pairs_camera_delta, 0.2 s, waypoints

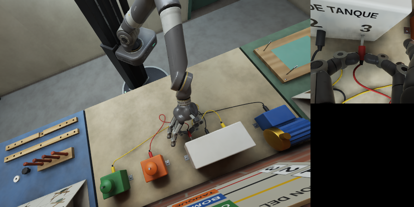R 166 147 695, 22 85 47, -95 31 -11, 8, tips 0 -18 158, 30 95 176, 0 14 161, -30 95 176. Base. Camera 761, -16 -39 -91

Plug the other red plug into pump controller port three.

position x=+2 y=+6 z=-3 rotation rx=-0.1 ry=+0.1 rz=+0.0 grip=-8 thumb thumb_x=+0 thumb_y=+8 thumb_z=-4 middle middle_x=+0 middle_y=-13 middle_z=-7 ring ring_x=+0 ring_y=+0 ring_z=+0
